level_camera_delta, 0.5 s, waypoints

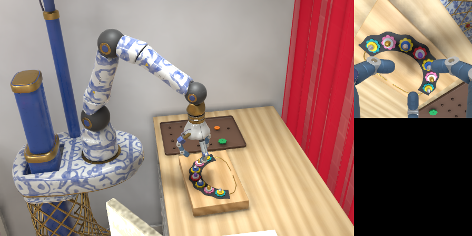R 44 866 1172, 2 100 0, -37 1 93, 59, tips 0 -37 139, 33 19 139, -32 19 139. Base. Camera 1871, -2 52 86, 100 4 0

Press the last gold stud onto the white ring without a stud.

R469484546501500501502t500499501i500500500m500500500 B500500500
